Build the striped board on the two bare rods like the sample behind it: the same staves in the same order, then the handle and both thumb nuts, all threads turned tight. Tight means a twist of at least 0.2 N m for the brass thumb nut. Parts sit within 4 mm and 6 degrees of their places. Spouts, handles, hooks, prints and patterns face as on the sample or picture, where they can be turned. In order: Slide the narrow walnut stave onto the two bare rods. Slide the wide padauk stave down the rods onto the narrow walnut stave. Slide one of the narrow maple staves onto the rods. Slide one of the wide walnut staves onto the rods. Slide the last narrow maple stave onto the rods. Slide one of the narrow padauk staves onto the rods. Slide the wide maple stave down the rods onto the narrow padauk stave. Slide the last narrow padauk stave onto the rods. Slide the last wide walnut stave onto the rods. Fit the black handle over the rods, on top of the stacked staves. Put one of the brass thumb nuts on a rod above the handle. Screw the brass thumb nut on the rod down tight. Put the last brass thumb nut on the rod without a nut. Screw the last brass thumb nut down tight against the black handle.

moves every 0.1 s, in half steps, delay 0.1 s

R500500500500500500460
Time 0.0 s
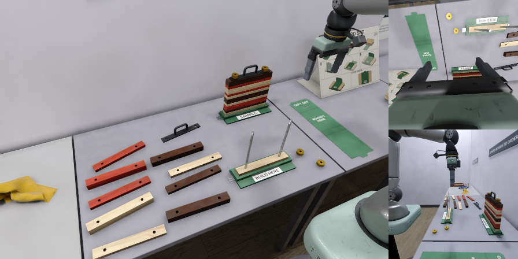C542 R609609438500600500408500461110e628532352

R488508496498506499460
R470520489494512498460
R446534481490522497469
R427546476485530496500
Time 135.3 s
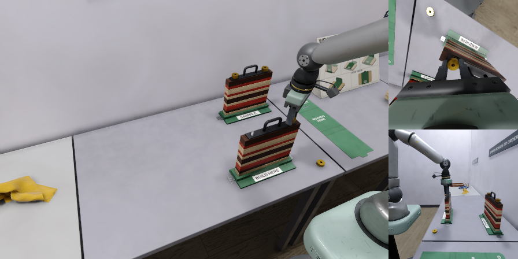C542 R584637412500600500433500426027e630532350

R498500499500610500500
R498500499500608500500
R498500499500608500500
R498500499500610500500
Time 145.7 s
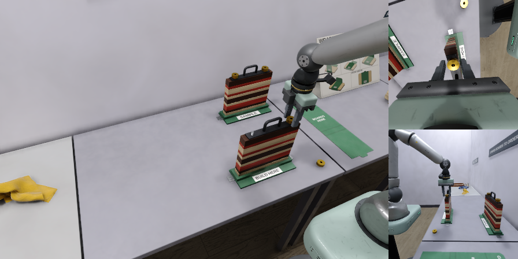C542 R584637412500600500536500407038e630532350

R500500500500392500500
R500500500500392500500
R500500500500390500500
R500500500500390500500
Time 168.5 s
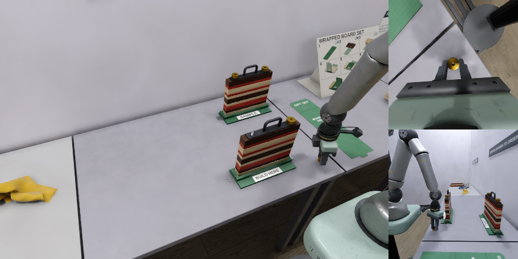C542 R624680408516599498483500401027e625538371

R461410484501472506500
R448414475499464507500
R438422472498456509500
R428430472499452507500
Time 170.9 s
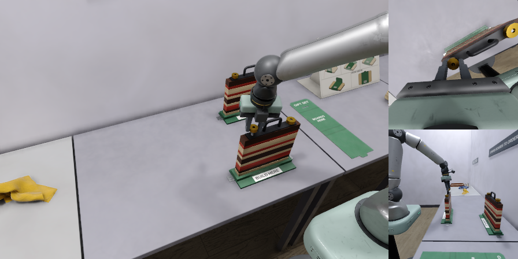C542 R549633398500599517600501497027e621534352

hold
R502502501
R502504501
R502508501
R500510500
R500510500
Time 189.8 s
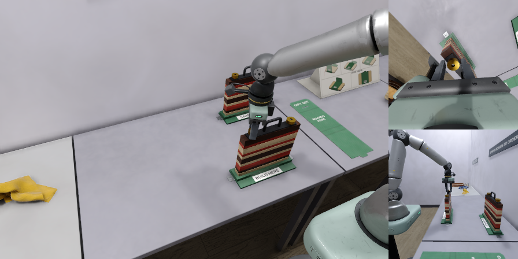C542 R549638398500600500502500600038e613535351

R500500500498392499500
R500500500498390499500
R500500500500390500500
R500500500500392500500
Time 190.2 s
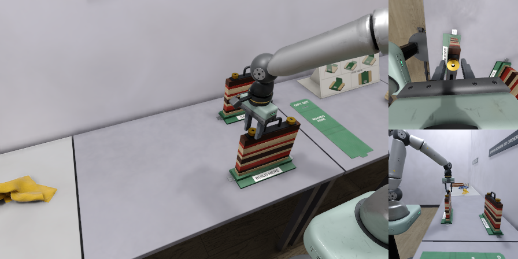C542 R549638398500600500428500570038e614535352

R500500500500392500500
R500500500500390500500
R501500498500390500500
R500500500500390500500
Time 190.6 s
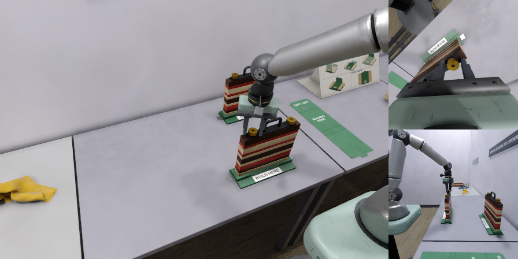C542 R549638398500600500400500505038e615535353

R500500500500390500500
R500500500500390500500
R500500500500392500500
R500500500500392500500
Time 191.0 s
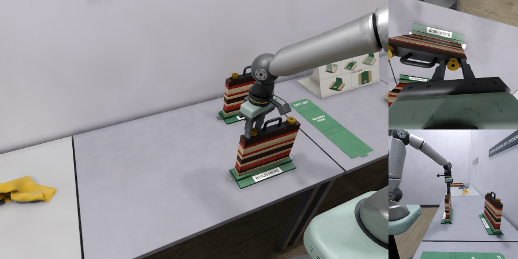C542 R549638398500600500438500422038e616535355

R500500500500390500500
R500500500500390500500e499500502
R500500500500390500500
R498500499500390500500
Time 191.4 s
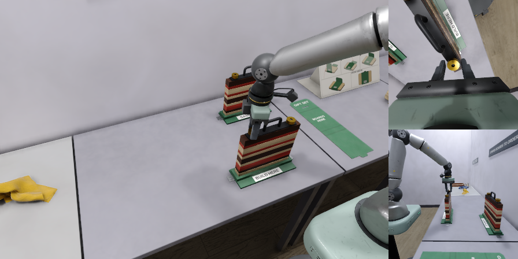C542 R549638398499600500516500401038e617535356

R502500501501392498500
R500500500500392500500
R500500500500390500500
R499500502500390500500
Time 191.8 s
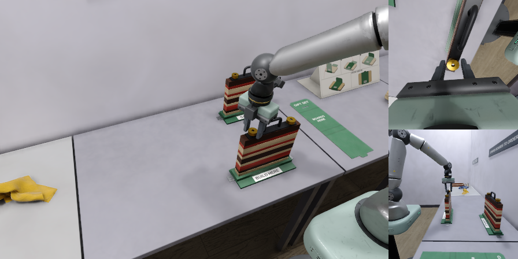C542 R549638398500600500584500445038e617535357

R500500500500390500500
R500500500500390500500
R500500500500390500500
R500500500500400500500
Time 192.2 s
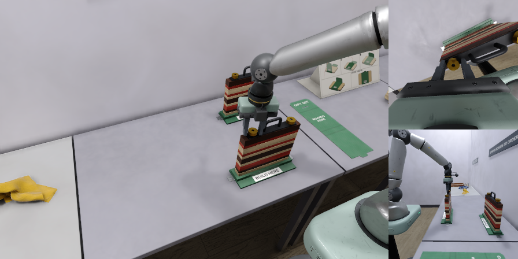C542 R549638398500600500599500516038e618536359

R501500498500438500500
R500500500500478500500
hold
hold
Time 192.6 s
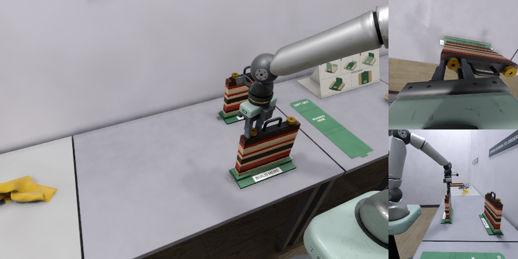C542 R549638398500600500580500560038e619536360

R501500498500522500462
R500500500500548500500
R500500500500576500500
R500500500500598500500
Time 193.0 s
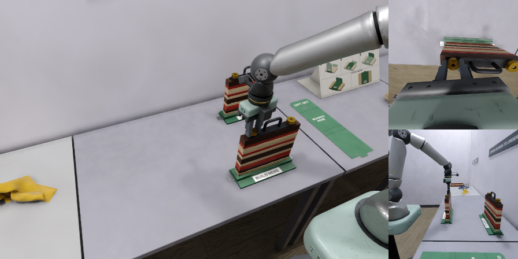C542 R549638398500600500589500546027e619536360

R500500500500608500500
R500500500500610500500
R500500500500610500500
R500500500500610500500
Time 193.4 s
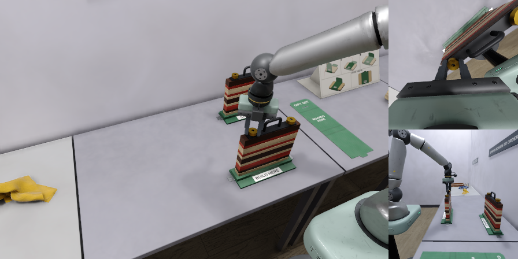C542 R549638398500600500595500469027e618535358

R500500500500610500500
R500500500500610500500
R500500500500608500500
R500500500500608500500
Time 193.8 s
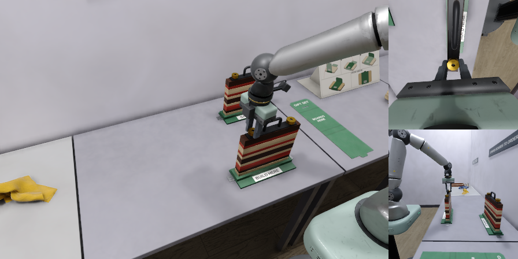C542 R549638398500600500531500405027e616535356

R500500500500610500500
R500500500500610500500
R500500500500610500500
R500500500500610500500
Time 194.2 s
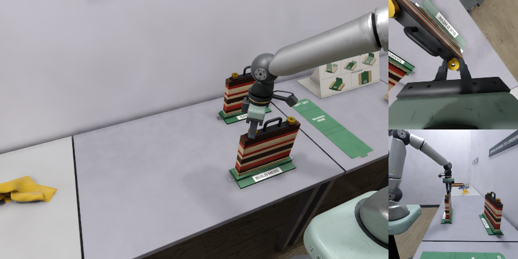C542 R549638398500600500460500408027e616535355

R500500500500610500500
R500500500500608500500
R500500500500608500500
R500500500500610500500
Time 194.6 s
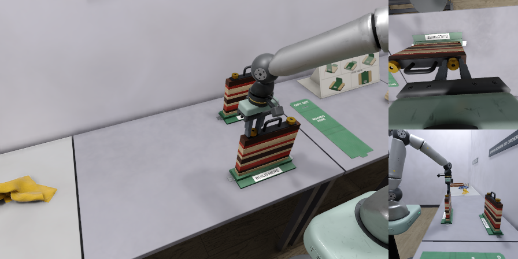C542 R549638398500600500402500478027e615535353

R500500500500610500500
R498500499500610500500
R498500499500610500500
R498500499500608500500
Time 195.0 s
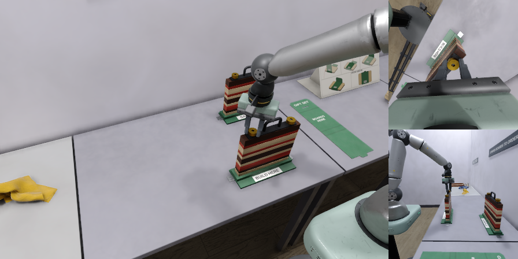C542 R549638398500600500419500558027e614535352

R498500499500608500500
R498500499500610500500
R498500499500610500500
R498500499500602500500
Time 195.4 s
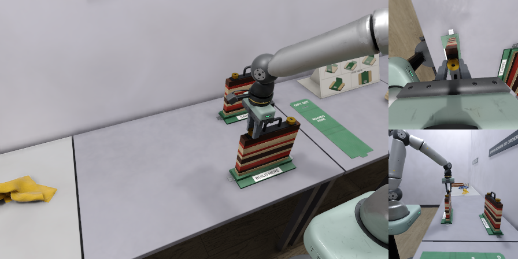C542 R550638398500600500488500599027e613535350

R498500499500564500500
hold
hold
hold
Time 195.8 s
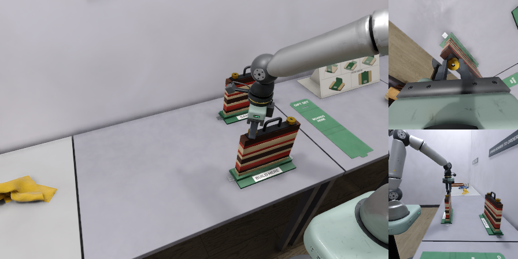C542 R550638398500600500527500596027e612535350

R500500500500478500511
R500500500500452500500
R500500500500422500500
R500500500500400500500
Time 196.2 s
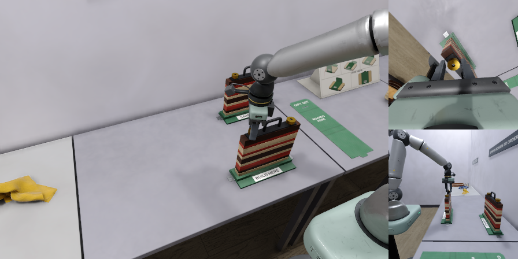C542 R549638398500600500502500600038e613535350

R500500500500392500500
R500500500498392499500
R500500500498390499500
R500500500500390500500
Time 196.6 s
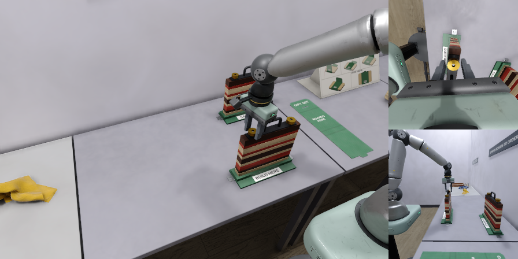C542 R549638398500600500436500577038e613535352

R500500500500390500500
R500500500500390500500
R499502502500390500500
R500500500500392500500
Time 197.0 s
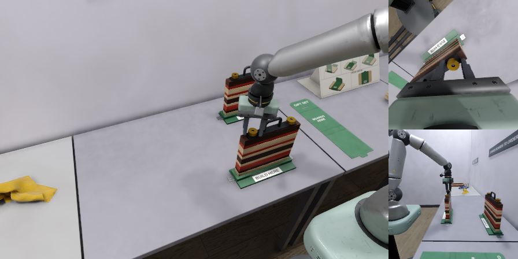C542 R549638398500600500400500493038e615535353

R500500500500392500500
R500500500500390500500
R500500500500390500500
R500500500500392500500
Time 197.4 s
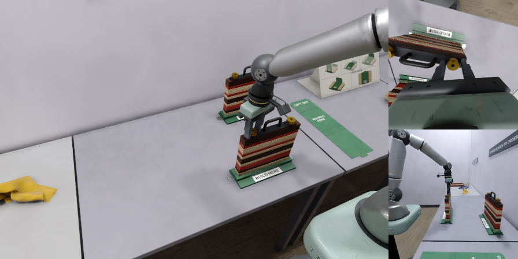C542 R549638398500600500438500422038e616535355

R500500500500390500500
R500500500500390500500
R500500500500392500500e499500502
R500500500500392500500
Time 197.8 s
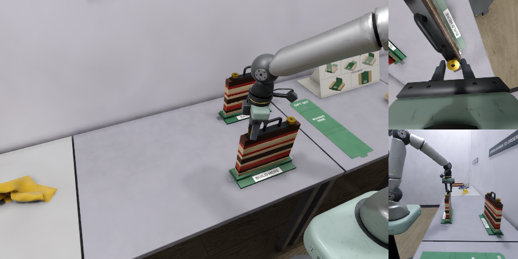C542 R549638398499600500516500401038e616535356

R500500500501390498500
R502500501501390498500
R500500500500390500500
R500500500500390500500
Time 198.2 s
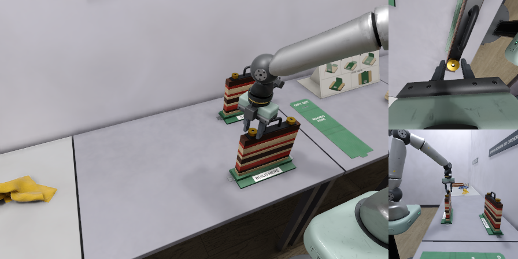C542 R549638398500600500584500446038e617535358

R500500500500390500500
R500500500500392500500
R500500500500392500500
R500500500500398500500
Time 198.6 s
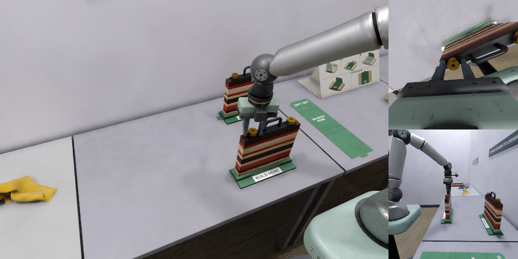C542 R549638398500600500597500526038e618536359

R500500500500436500500
hold
hold
R500500500500500500500
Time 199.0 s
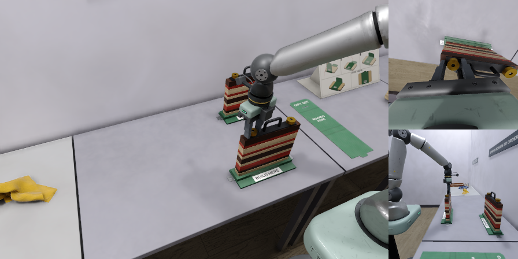C542 R549638398500600500580500560038e619536360

hold
R500500500500504500462
R500500500500522500500
R500500500500546500500
R500500500500574500500
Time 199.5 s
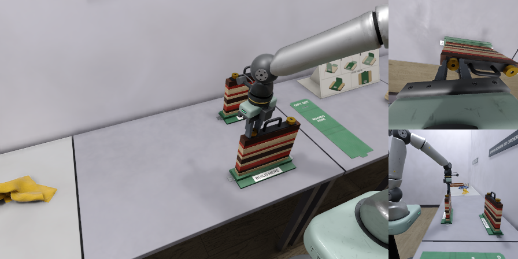C542 R549638398500600500584500555027e619536360

R500500500500598500500
R500500500500606500500
R500500500500608500500
R500500500500608500500
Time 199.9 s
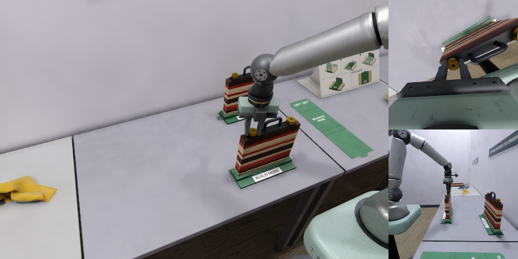C542 R549638398500600500598500480027e618535358

R500500500500608500500
R498500499500610500500
R498500499500610500500
R500500500500608500500
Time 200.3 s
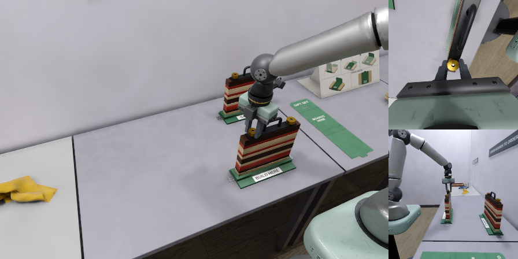C542 R549638398500600500551500414027e616535356

R500500500500608500500
R500500500500608500500
R500500500500608500500
R500500500500608500500
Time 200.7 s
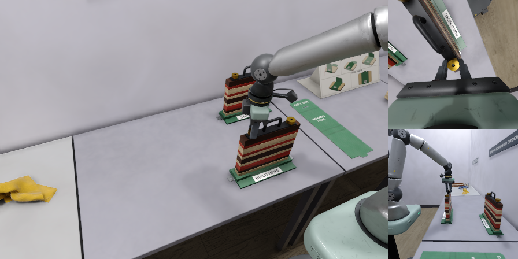C542 R549638398500600500472500404027e616535355

R500500500500610500500
R500500500500610500500
R500500500500610500500
R500500500500610500500
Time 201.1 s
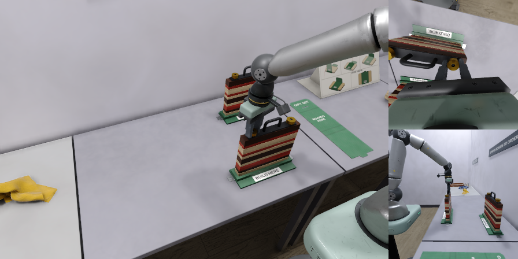C542 R549638398500600500410500455027e615535354

R500500500501608498500
R500500500501608498500
R500500500500610500500
R500500500500610500500
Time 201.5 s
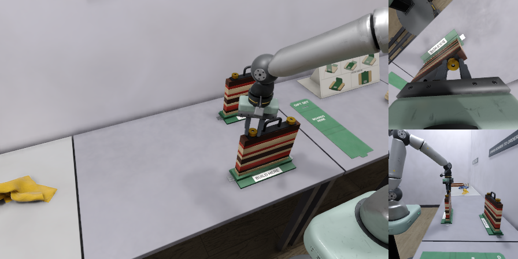C542 R549638398500600500406500535027e614535352

R500500500500610500500
R500500500500610500500
R500500500500602500500
R500500500500566500500
